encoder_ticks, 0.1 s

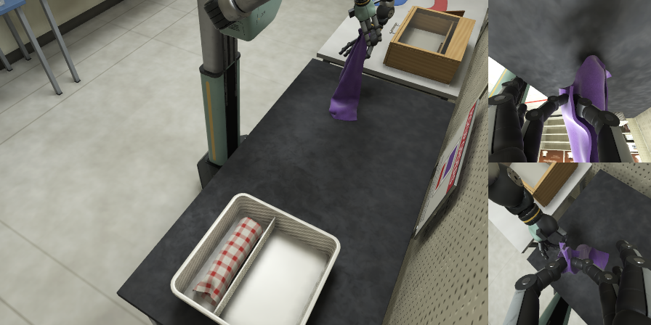R joints 126 -1 -110 98 -42 15 -113, 488 199 381, 20 40 -89, 70 -70 -16, 2, tips 0 -12 143, 23 78 145, 0 8 144, -23 77 145. L joints 96 62 -115 96 -60 34 -78, 466 283 176, -19 -54 -82, 92 -40 5, 0, tips 0 10 146, 23 -78 145, 0 -7 148, -23 -78 145. Torso joints 824. Base. Camera 756 -1247 1147, -33 56 -76, 86 51 0
3486,2035,796,3160,1571,2224,758,2,0,-12,143,23,78,145,0,8,144,-23,77,145,3135,2755,740,3140,1363,2432,1161,0,0,10,146,23,-78,145,0,-7,148,-23,-78,145,824,0,0,2048

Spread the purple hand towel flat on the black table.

3491,2071,807,3185,1531,2227,844,0,0,-2,139,23,78,145,0,-6,138,-23,77,145,3139,2800,776,3208,1390,2377,1261,0,0,-3,140,23,-78,145,0,13,138,-23,-78,145,824,0,0,2048
